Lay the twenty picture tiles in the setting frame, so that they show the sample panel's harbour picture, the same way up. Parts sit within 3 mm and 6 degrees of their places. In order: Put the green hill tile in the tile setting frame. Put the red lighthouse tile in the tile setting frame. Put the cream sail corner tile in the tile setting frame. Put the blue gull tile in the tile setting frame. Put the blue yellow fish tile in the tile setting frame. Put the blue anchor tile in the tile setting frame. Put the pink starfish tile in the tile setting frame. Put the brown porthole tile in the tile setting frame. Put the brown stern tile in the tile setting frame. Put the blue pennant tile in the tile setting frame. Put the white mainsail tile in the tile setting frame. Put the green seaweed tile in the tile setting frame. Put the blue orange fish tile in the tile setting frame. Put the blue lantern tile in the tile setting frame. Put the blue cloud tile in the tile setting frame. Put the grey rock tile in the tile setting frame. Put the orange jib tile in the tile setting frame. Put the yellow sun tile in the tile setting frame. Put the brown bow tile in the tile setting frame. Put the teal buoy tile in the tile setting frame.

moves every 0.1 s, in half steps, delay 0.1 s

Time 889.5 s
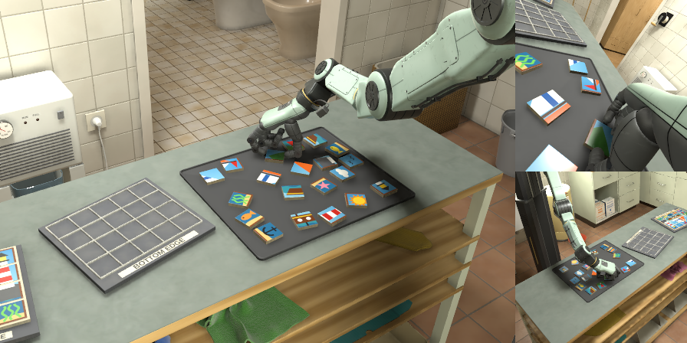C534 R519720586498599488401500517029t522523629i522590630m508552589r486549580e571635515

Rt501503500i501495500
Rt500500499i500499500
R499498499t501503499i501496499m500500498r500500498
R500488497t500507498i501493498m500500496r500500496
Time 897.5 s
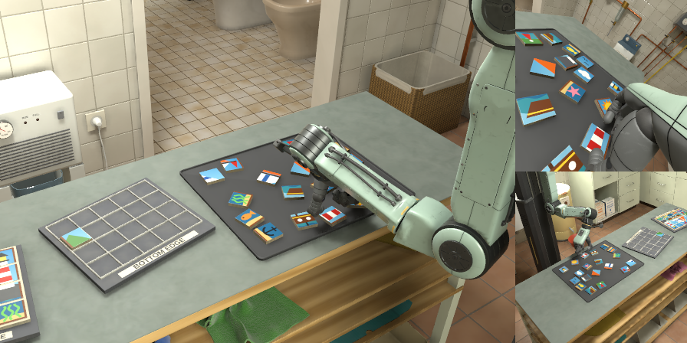C534 R550714526496600504577501564030t522522629i522590631m508553589r486548579e593665441

hold
hold
hold
R500516500
R503530500500498500500
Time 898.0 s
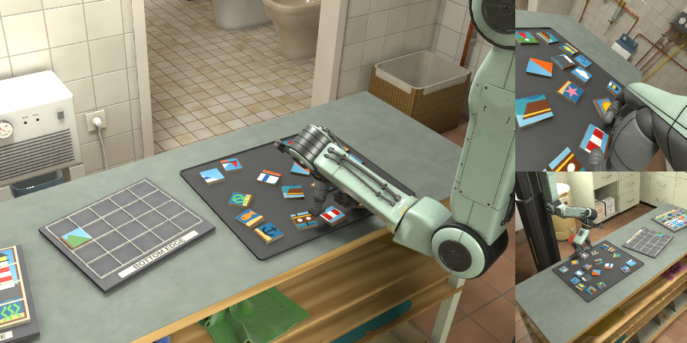C534 R550715526497600504578500563030t522522629i522589631m508553589r486548579e592665441

R503528500
R500518500
hold
R500502500
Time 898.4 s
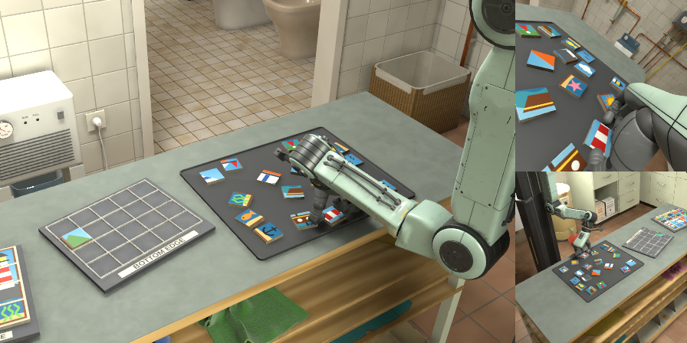C534 R550720526497600504577500564030t522522629i522590631m508553589r486548579e593665441

Rt500501499
hold
Rt500502500i500499500
Rt500505500i500496500
R499500501i500495500
Ri500495500
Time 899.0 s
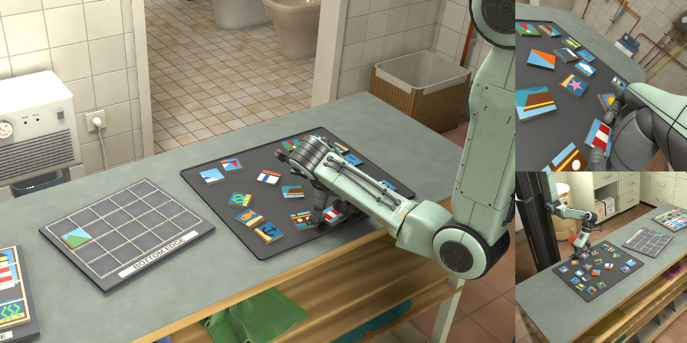C534 R550720526497600504577500564026t522525629i522587631m508553589r486548579e593665441

Rt500501499i500499499
Rt501504498i501496498m500500498r500500498
R500500500t501507498i501493497m500500496r500500496
R500488500t500508498i501492497
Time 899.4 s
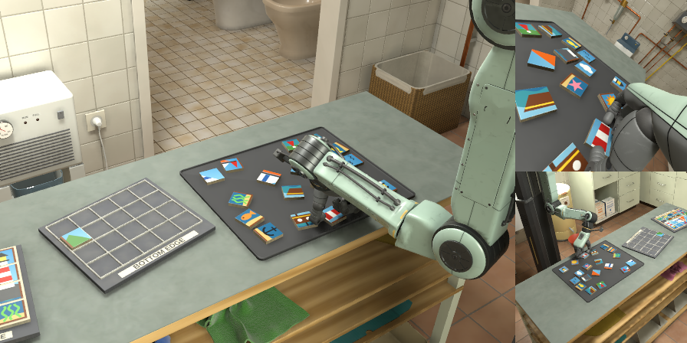C534 R550720526497600504577500564025t522526629i522587630m508553588r486548578e593665441

R497474500t500508498i501491497m500500496r500500496
R487466501500492500500t500509498m500500496r500500497
R477464502500482500500m500500496r500500497
R460470504500474500500m500500496r500501497
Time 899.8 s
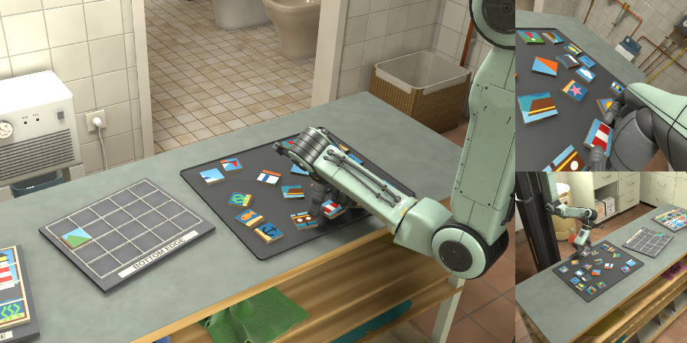C534 R548715526497600504574500567025t522526629i522586630m508553583r486548574e593665441

R442478505500468500500
R429486506500464500500m500500496r500501497
R422492507499464501500
R419498507499466501500m500500497r500501497
